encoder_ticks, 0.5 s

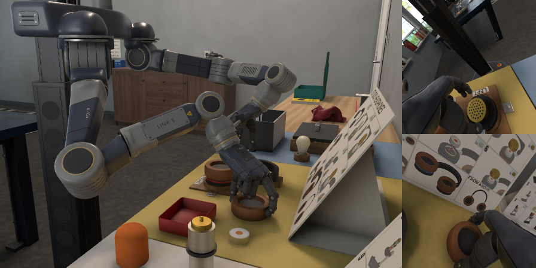R joints 64 48 -81 107 18 -88 58, 496 -298 22, 1 0 -100, 87 -50 1, 81, tips 15 -1 125, 24 95 126, 7 96 126, -10 42 56, -22 42 51. L joints -5 82 -81 44 108 -112 -123, 450 -26 76, 0 0 -100, 100 4 0, 63, tips 15 -8 124, 24 -85 125, 6 -86 125, -10 -40 67, -22 -39 60. Torso joints 488. Base. Camera 492 -1018 373, -15 96 -26, 99 16 1
2782,2596,1127,3265,2253,1041,2703,81,15,-1,125,24,95,126,7,96,126,-10,42,56,-22,42,51,1988,2976,1123,2546,3276,774,644,63,15,-8,124,24,-85,125,6,-86,125,-10,-40,67,-22,-39,60,488,0,0,2048

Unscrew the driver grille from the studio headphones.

2781,2596,1128,3263,2258,1040,2702,76,15,-2,125,24,95,126,7,96,126,-11,42,57,-22,42,51,1984,2954,1118,2533,3261,789,628,63,15,-8,124,24,-85,125,6,-86,125,-10,-40,66,-21,-39,59,488,0,0,2048
